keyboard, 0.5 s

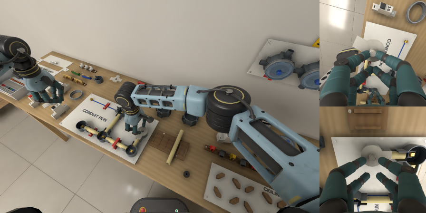R -101 563 314, 4 100 -1, -42 1 -91, 22, tips 19 -20 130, 19 18 130, -19 15 131, -19 -14 131. L -427 427 368, -1 100 0, 22 0 98, 7, tips 19 12 130, 19 -11 131, -19 -4 130, -19 6 130. Base. Head 0 52. Camera 1476, 0 79 61, 100 0 0

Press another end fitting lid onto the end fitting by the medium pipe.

R> d59 r61 s15 e1 thumb 0 2 1 index 0 -1 1 middle 0 1 0 ring 0 -1 0 L> d15 f28 s3 q45 x7 index 1 0 0
